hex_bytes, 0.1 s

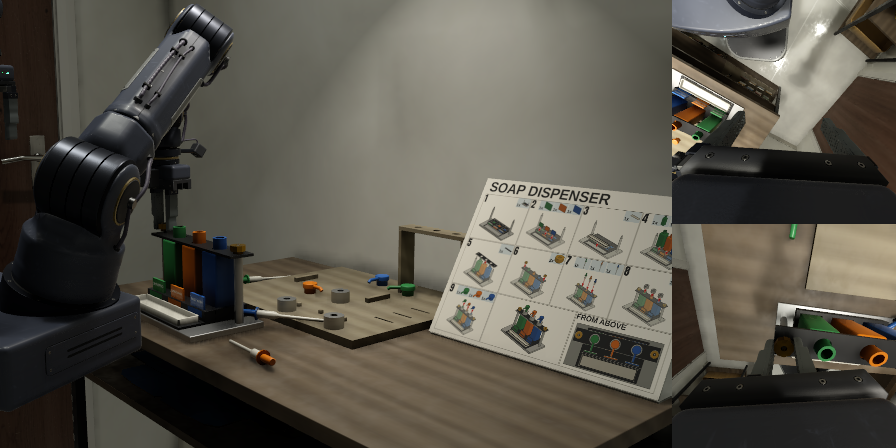R -342 255 1555, 0 100 0, 79 0 -61, 27. L -642 68 1445, 0 100 0, -93 0 37, 110. Base. Camera 1192, 0 16 99, 100 0 0

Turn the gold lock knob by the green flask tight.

7FF7FE8077FA7F9A8FCF0800800800800800800000800800800
